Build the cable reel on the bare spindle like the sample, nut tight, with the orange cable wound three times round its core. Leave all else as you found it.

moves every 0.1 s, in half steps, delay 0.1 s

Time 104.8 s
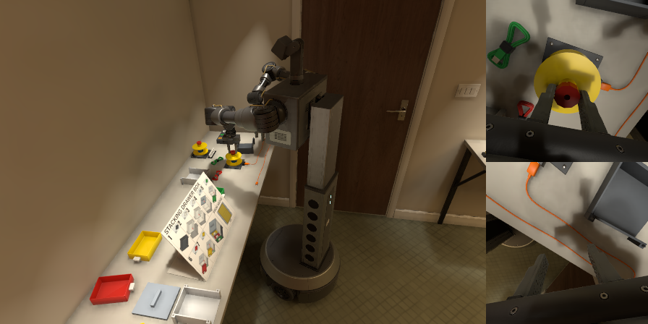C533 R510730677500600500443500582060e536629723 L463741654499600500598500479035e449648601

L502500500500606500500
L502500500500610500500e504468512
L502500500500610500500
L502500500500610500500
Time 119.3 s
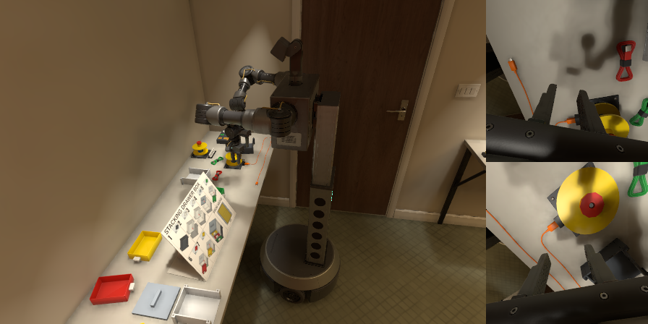C533 R480730657500600500419500559052e497629706 L473732609500600501419499559032e444631566

R426500480502478500500 L592526444500456500500e514538522
R440500484500480500500 L586534448498462498500
R456500490500486502500 L578540454498470498500
R478500496 L558540466500478500500
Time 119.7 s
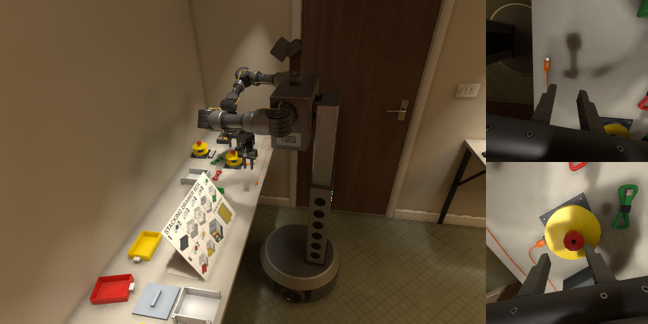C533 R466730654501600500411501546052e491628698 L491738598500600501406500533032e446640569

R492500498500498502500 L536532478500482500500
L518518490
L506506496
hold
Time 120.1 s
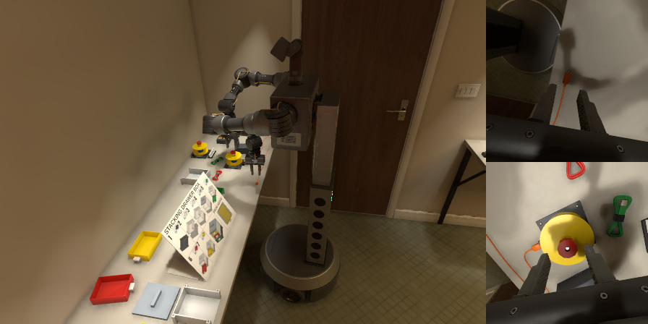C533 R463730653500600500410500543052e490628696 L500744593500600500402500521032e449648572

hold
hold
R502512504
R504526506500498500500e498512498
R504536504
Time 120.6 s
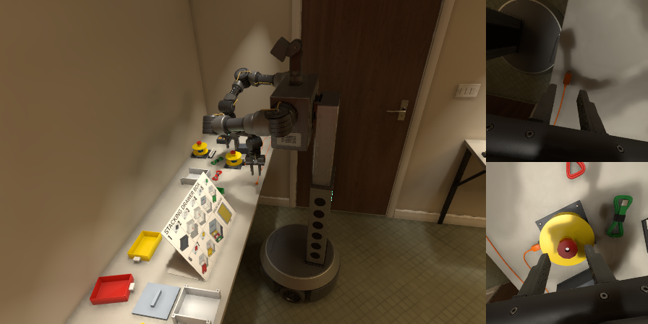C533 R463732653500600500410500543052e490629697 L500744592500600500402500521032e449649572

R502538502
R502536500
R500528500
R500516500
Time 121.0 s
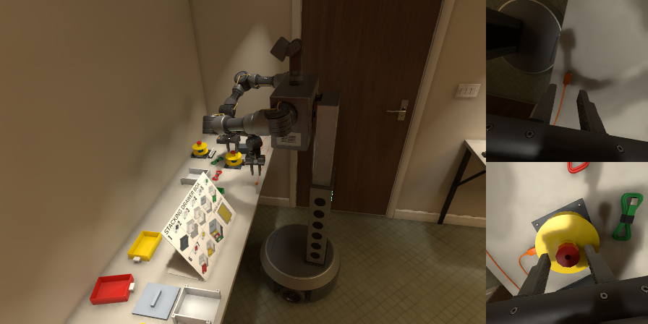C533 R463739654500600500409500542052e490634696 L500744593500600500402500521032e449649572

R500506500
hold
hold
R500500500500500500460
R500500500500500500460
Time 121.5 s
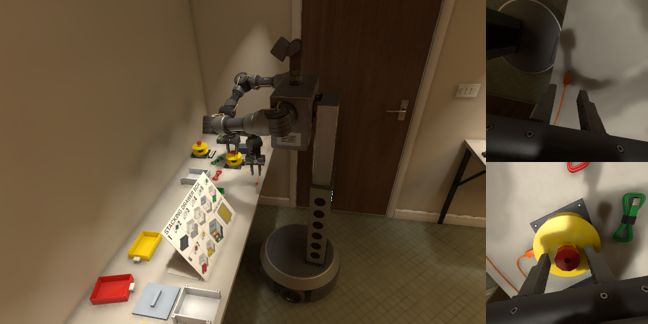C533 R463741654500600500409500542052e490635695 L500744593500600500402500521032e449648572

R500500500500500500460
R502498500500500500465
R502498500500502500500
R500498500500512500500
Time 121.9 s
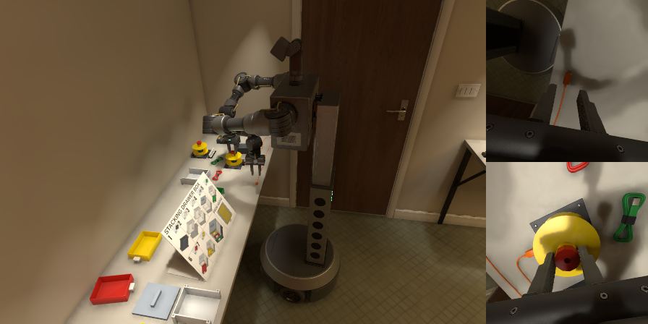C533 R463741654500600500409500542035e490635696 L500744593500600500402500521032e449648572

R500498500500522500500
R500498500500530500500
R502498500500528500500
R500500498500518500500
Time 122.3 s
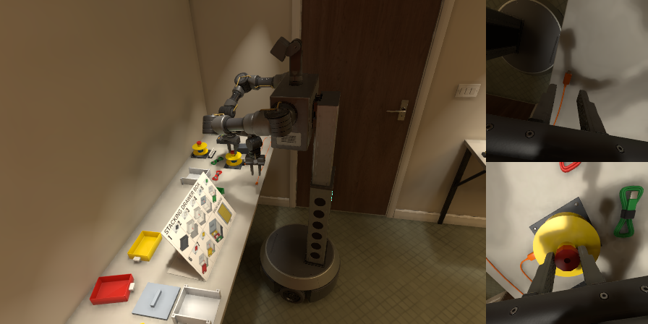C533 R463741654500600500415500553034e490636696 L500744593500600500402500521032e449648572

hold
hold
R502500498500506500518
hold
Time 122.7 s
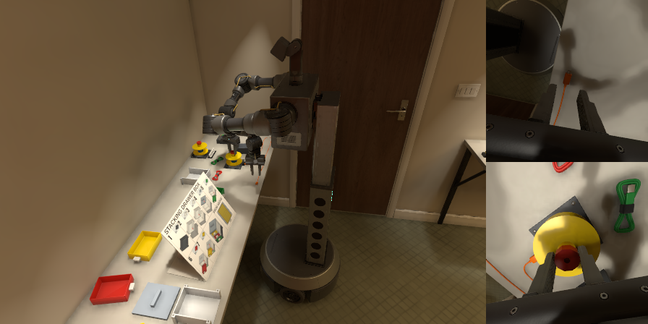C533 R463741654500600500418500558034e490637696 L500744593500600500402500521032e449648572

hold
R500498500
R500496500
R500482502 L502500502
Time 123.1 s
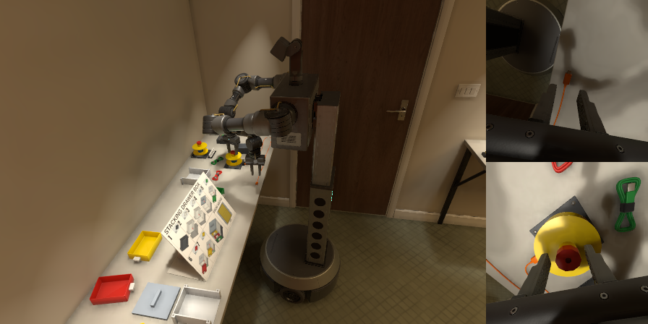C533 R463741654500600500420500560052e490637696 L500744593500600500402500521032e449648572

R500464502500500500482 L504500502
R506446508500508500500e504460514
R514440512500518500500e512454522
R520446518500536500500e518462530
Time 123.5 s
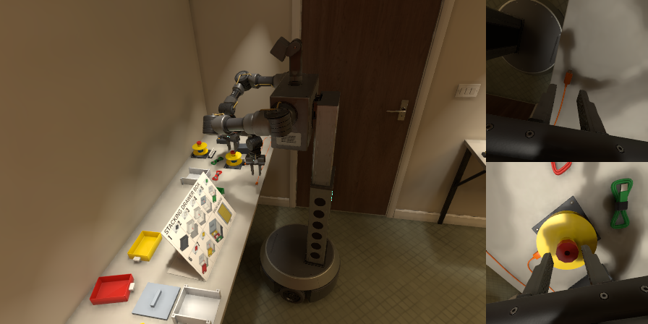C533 R464734654500600500421500561036e491632698 L501744593500600500402500521032e450649573

R520458520500548500500
R518476518500546498500
R512482514500534498500
R506490506500518500500
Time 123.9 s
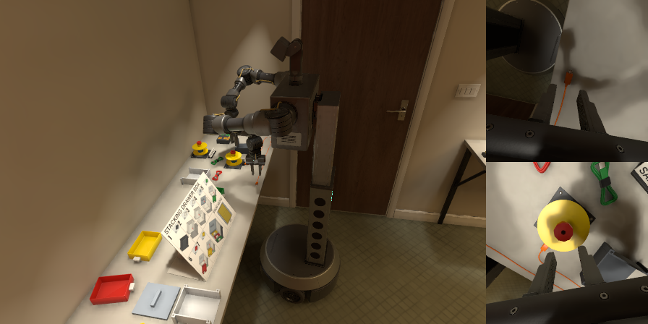C533 R468725658500600500441500581034e495627703 L501744593500600500402500521032e450649573

R502496502500506500500
hold
hold
L500516502500502500500
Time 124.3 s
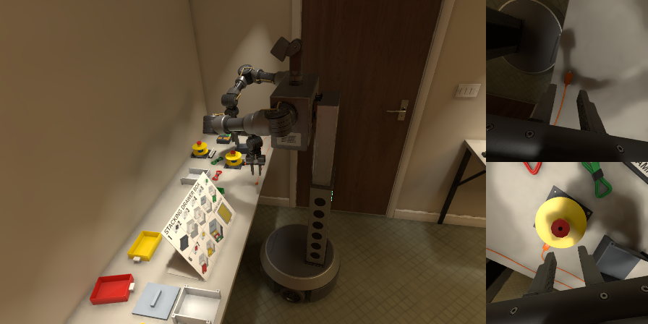C533 R468724659500600500448500586034e496626705 L501744593500600500402500521032e450649573

L500532504
L498548504500502500500
L496554504500504500500
L498556502
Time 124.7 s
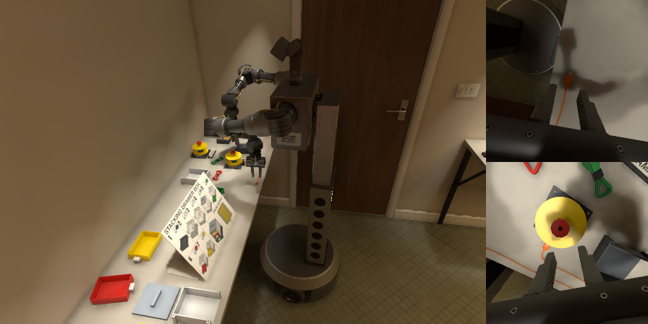C533 R468724659500600500448500586034e496626705 L501750594500600500402500522032e450653572

L500550502e510550484
L500542502e510552478
L500532500e508542480
L500518498
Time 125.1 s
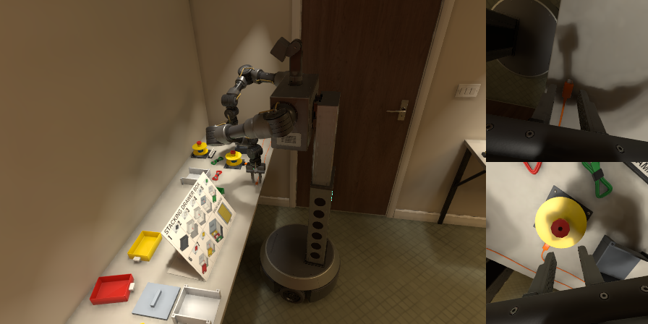C533 R468724659500600500448500585034e496626705 L500760594500600500403500523032e452664568

hold
hold
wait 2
L500500500500500500468
hold
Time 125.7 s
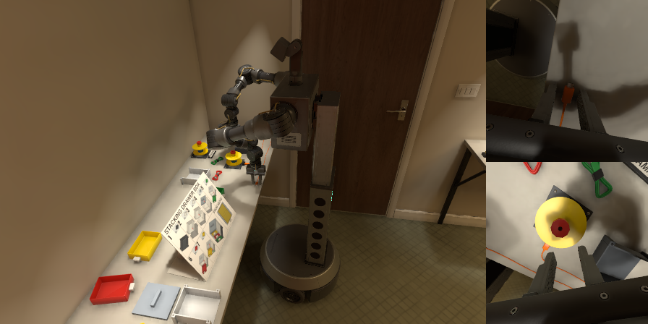C533 R468724659500600500448500585034e496626705 L500763594500600500403500523032e452666566

hold
hold
hold
hold
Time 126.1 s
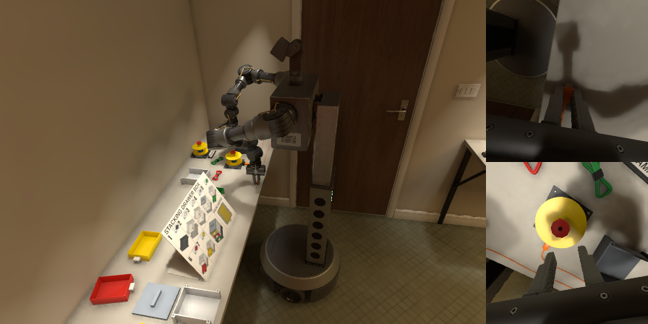C533 R468724659500600500448500585034e496626705 L500763594500600500403500523013e452666566

L500496500
L500476500
L498452500
L482422500
L462400498
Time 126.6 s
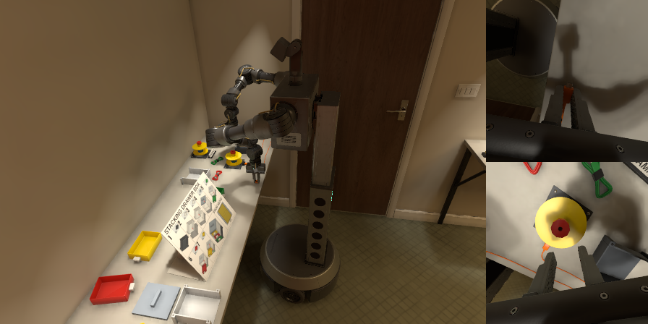C533 R468724659500600500448500585034e496626705 L500758594500600500403500523013e451663567

L432394496500502500500
L410400492498504500500
L396406492498506500500
L392408492500506500500
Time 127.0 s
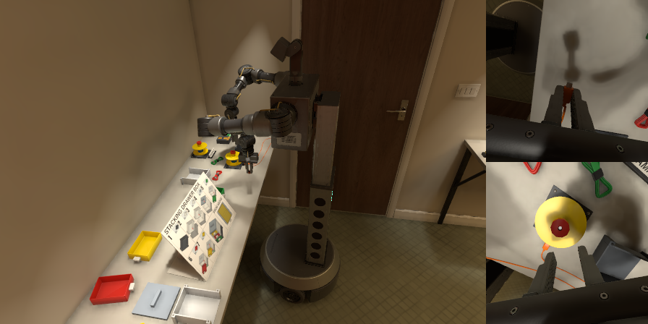C533 R468724659500600500448500585034e496626705 L488738593500600500403500525013e443644562

L394410492500504500500
L394410492500504500500
L396406490500504500500e490408430
L402402488500504500500e502388442
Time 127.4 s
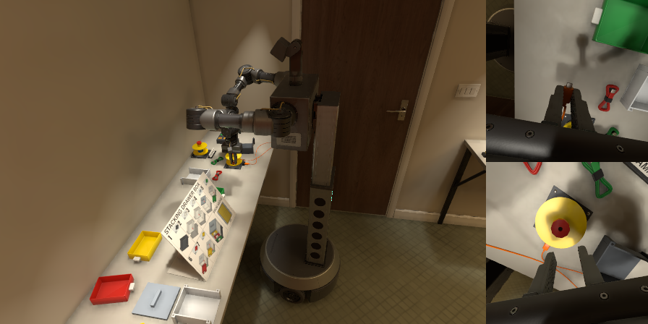C533 R468724659500600500448500585034e496626705 L466719592500600500404500528013e436625545

L404396484500504502500e510390446
L408394484500504502500e514408450
L414394482500504504500e516424454
L412390480502504508500e524420460
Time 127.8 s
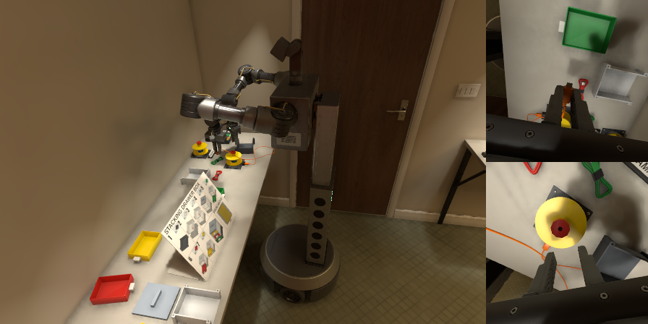C533 R468724659500600500448500585034e496626705 L446698589500600500405500531013e438604534

L412390478506502522500e534408458
L410386480510500538500e540408454
L414382480512500546500e540422450
L416380478512500546500e538438446
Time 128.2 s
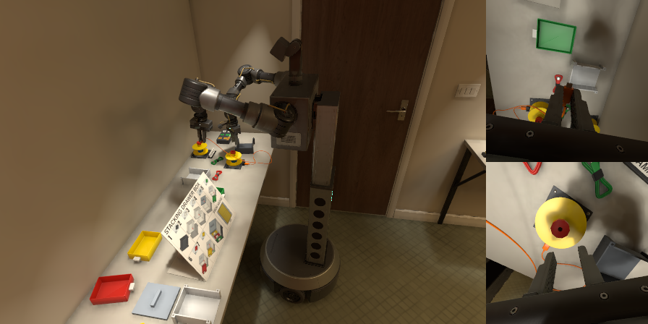C533 R468724659500600500448500585034e496626705 L428675585486599505407485532013e444586524

L416380476512500542500e536446446
L418380476512498542500e536454448
L420378476512498540500e536460450
L424376476512500540500e534468452
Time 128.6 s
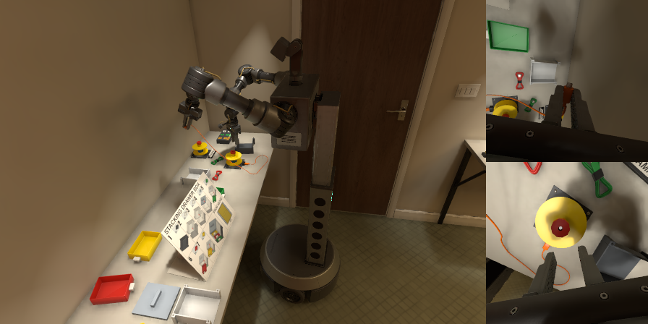C533 R468724659500600500448500585034e496626705 L411650581456589513416454529013e451575513

L426374474512500540500e532472454
L426372472510500538500
L426372472510500538500
L426372474512500538500
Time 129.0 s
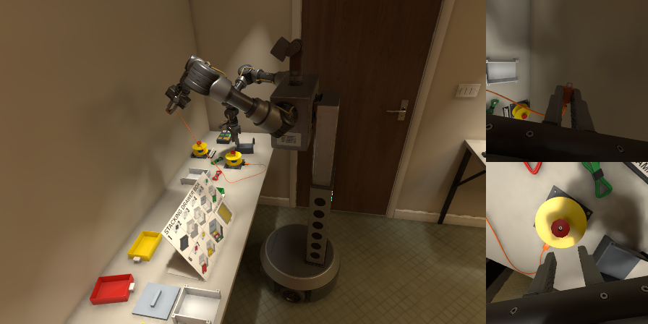C533 R468724659500600500448500585034e496626705 L395625575434573520432431525013e458569504

L428372474512500538500
R500498498 L430372474512500538500
R496486486498500502500 L430370472510500538500
R492470472498500504500 L432370472510500538500
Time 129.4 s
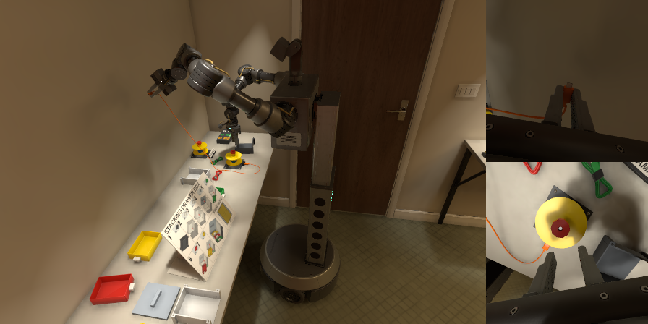C533 R468724659500600500448500586034e496626705 L380598570418551525452414518013e461567497

R486452454496500506500 L430368470512500540500
R480440440496500508500 L432372470512500538500
R476430432496500508500e480452462 L438384472510500536500
R476426428494500508500e480446458 L446394476510500532500e502496506
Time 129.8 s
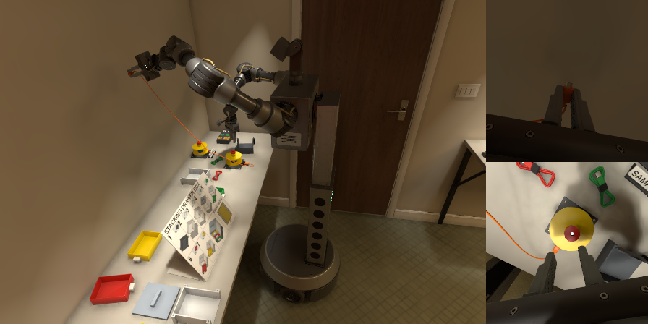C533 R465715651496600498448500586034e493621701 L366572564408526528476404511013e462568494

R476424428494500508500 L460420484508500524500e502494508
R476428428494500510500 L474444492506500516500
R474436430494500510500 L488470496502500510500
R470448432494500510500
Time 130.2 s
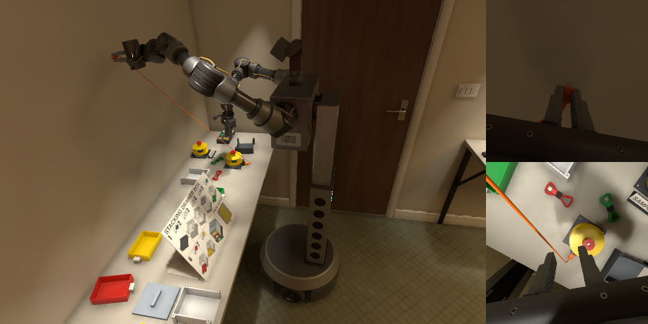C533 R460700636490599494448500586034e490610692 L357555561405509529493400506013e462567496

R464470440496500506500 L498498496502498502500
R460492450
R462512464
R470520478
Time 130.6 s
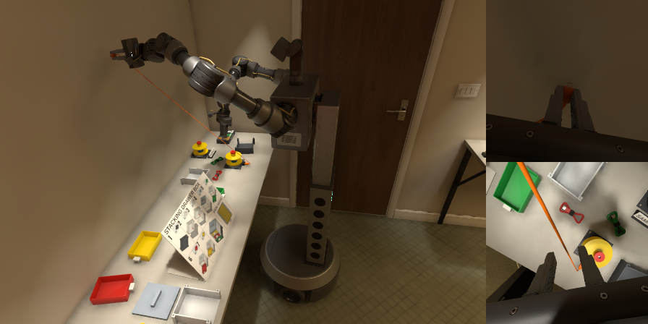C533 R453693624486599492448500586034e486607683 L356553561405507529495400506013e462567496

R484516490
L500496500
R500500500
hold
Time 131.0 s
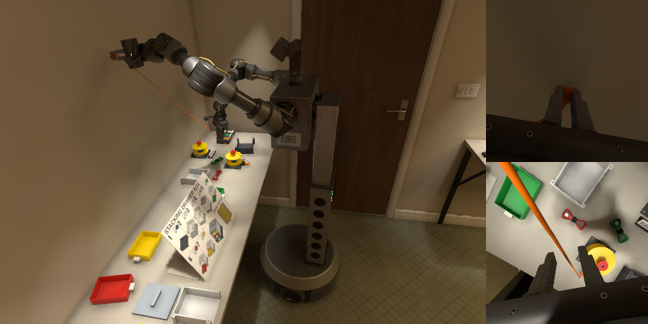C533 R449696621486599491448500586034e484610679 L356553561405507529495400506013e462567496

hold
hold
hold
hold
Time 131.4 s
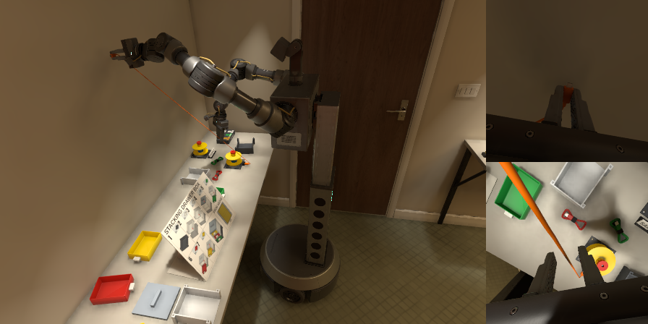C533 R449696621486599491448500586034e484610679 L356553561405507529495400506013e462567496

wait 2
R500500498500500500466
hold
R500500500
hold
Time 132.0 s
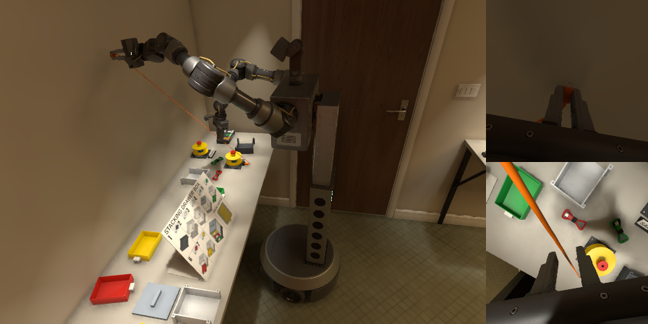C533 R449696621486599491448500586021e484610679 L356553561405507529495400506013e462567496

hold
hold
R492506494 L504506500
R478522486500498500500 L512520506
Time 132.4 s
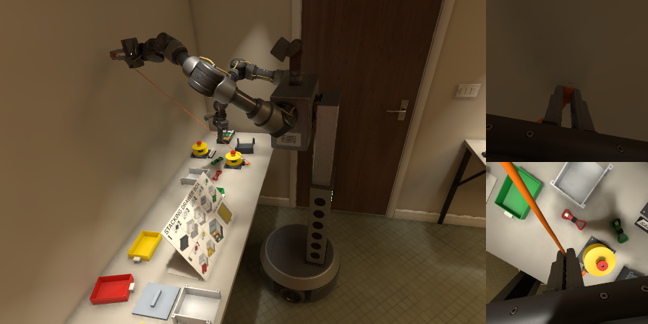C533 R449696621486599491448500586002e484610679 L356553561405507529495400506013e462567496

R460544478 L518534510
R440564472500498504500e480542456 L518544514500500498500
R430580474498496510500e482554460 L516550514
R428590482496496514500e486566470 L516554516498502496500
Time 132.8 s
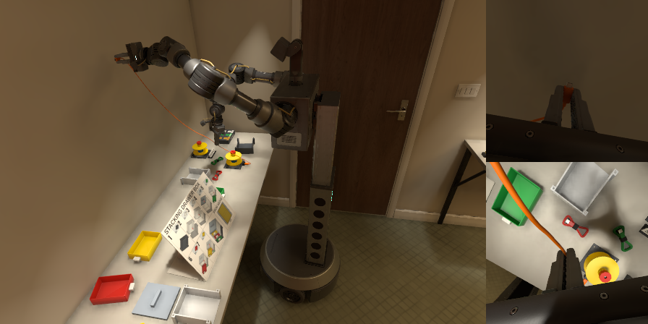C533 R442705617486599491447500585002e481616673 L360559562404506529495400506013e462569493

R430596498494496520500 L518560520
R432596512494496524500 L518562524498500496500
R438594532498498526500 L516566526498500496500
R440586554502498526500 L512566528500500496500
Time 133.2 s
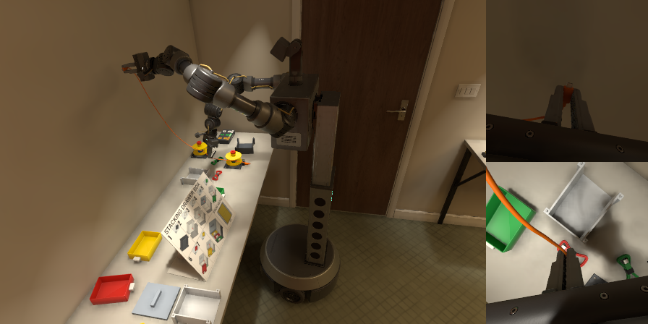C533 R427724616475596488445496583002e479631669 L363571566405509529493400507013e460571491

R448566580508500522500e510544526 L508562526500502496500
R458540602516502516500e510518528 L506550526498502494500
R468518614518504510500e512502536 L504540528
R480510622514504504500e514500546 L506538532498500494500
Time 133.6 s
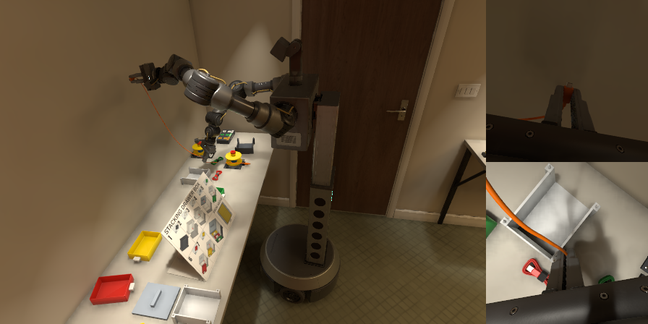C533 R417738631461592493446484582002e481641673 L365583571405512530490401507013e457574493

R494508622510502500500e516494552 L508542536498500494500
R504508624510502498500e522500560 L510546538498502494500
R518510620510502496500e528508566 L512552542498502494500
R532512616508502492500 L516556542498502494500
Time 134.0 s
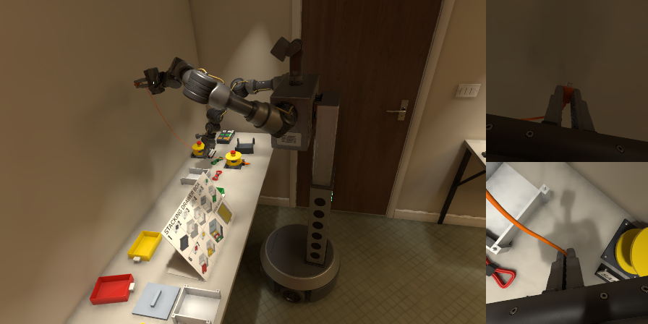C533 R415740656461592502448476582002e484640683 L366592578406516530486401509013e455575498

R548508608506502488500 L520554544498502494500
R562504604506502484500 L524554546498500494500
R578502596504502478500 L528554546498500494500e490498544
R590502586500500474500 L530552546498502494500
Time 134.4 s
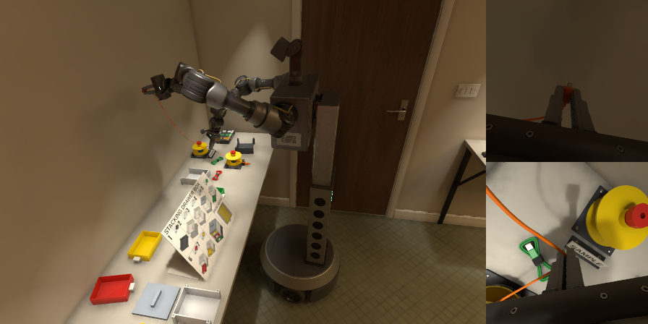C533 R424742678468595506447477581002e491640697 L370603587407520531482402510013e452577506

R602502572496500472500e544492562 L532550542498502494500
R612502558496500472500e546494560 L536550538498502494500
R620504542496500472500e546490554 L538546534498500494500
R624502524496500476500e548488552 L538544528496500494500
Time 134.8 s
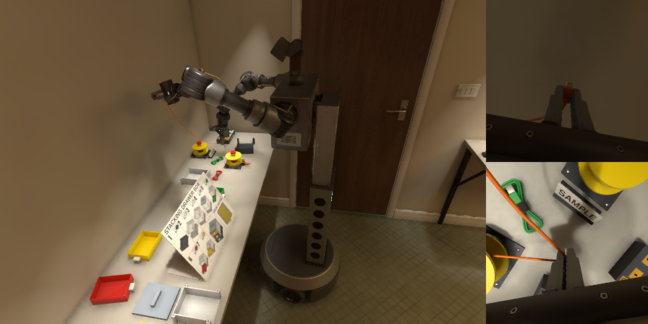C533 R445742691486599503443489582002e500638710 L377614595408524531478403512013e450577514

R626502506496500480500e550492550 L538538522496502492500
R622502488498500488500e550494546 L536532514498502494500
R618502470e542496536 L532526506498502494500
R612502452502500496500 L526524498498500494500
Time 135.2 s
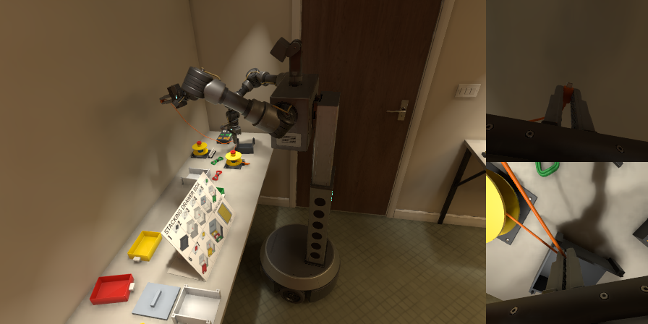C533 R469743692498600499442500582002e510636720 L384622600410529532474404514013e449577520

R602504436 L520518490498500494500
R592504422 L514512484498502494500
R576504408 L504504478498502494500
R560504396e440520446 L496500474498502494500
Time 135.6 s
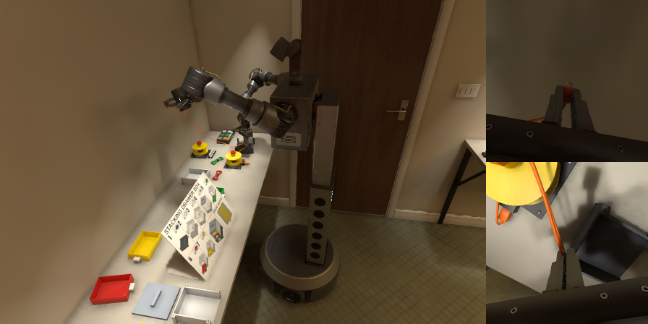C533 R488744678498600499443500582002e514639722 L388626598411533532470406515013e449577519

R540504388 L488492470
R518504382 L478486466498502496500
R494504382 L468480466498502496500
R472504384 L458472466500502496500
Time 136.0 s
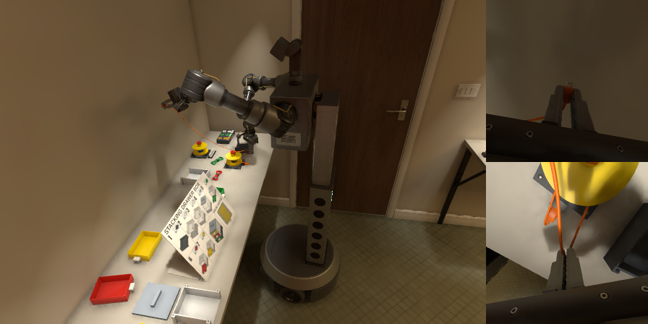C533 R494745657499600500443499582002e500643709 L386625592413537533467407517013e450578511

R448504394e436506396 L450464468500500496500
R426504408 L444458472500500496500
R408502428498502500500 L442454476
R394504452498506500500 L442448478498502498500
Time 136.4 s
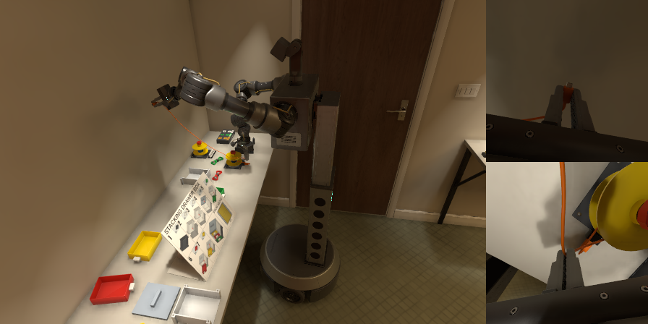C533 R484746636500600501442500582002e487646688 L376619586414540533464408518013e450579504

R390504480498510500500 L448450482
R392502508500514500500 L456452488500500498500
R410500526500512502500e490490480 L468464492
R434498532500508502500 L480474494500500500500
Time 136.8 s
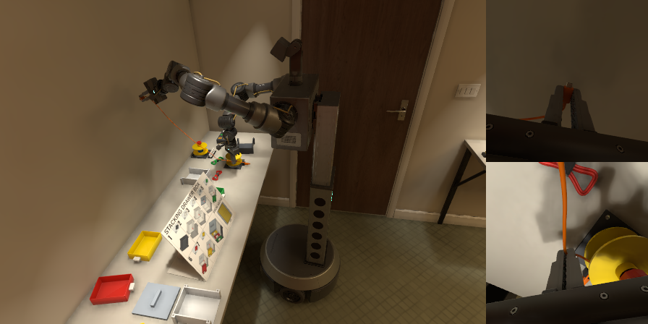C533 R462747632501600500448500585002e483646679 L364609582415542533463409519013e451579503

R462498524500504502532 L492488496
R484498512 L498494498
hold
hold
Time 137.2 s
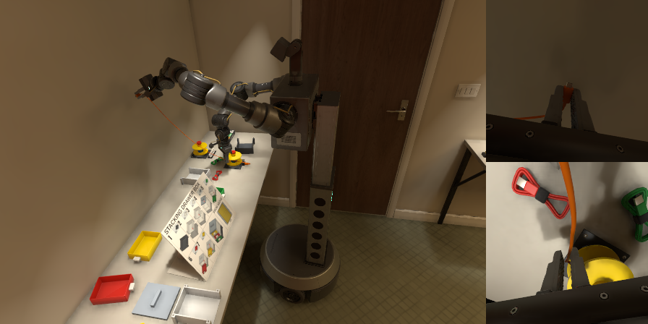C533 R453746637501600500451500587018e483644678 L362605581415542533463409519013e451578504

hold
hold
R498492498 L498494500
R490476492498500502500 L492486496
